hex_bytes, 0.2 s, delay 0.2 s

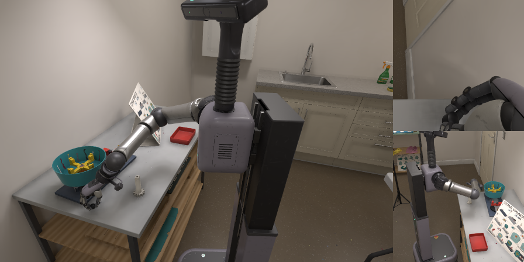R -378 657 595, -6 100 -4, -91 -7 -42, 10, tips 13 28 104, 20 50 106, 5 51 106, -9 36 47. Base. Camera 688, 2 47 88, 100 -3 0

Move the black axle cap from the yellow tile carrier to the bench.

800800800800800800D4B8007B980F80082880D80183580D800800800800800800
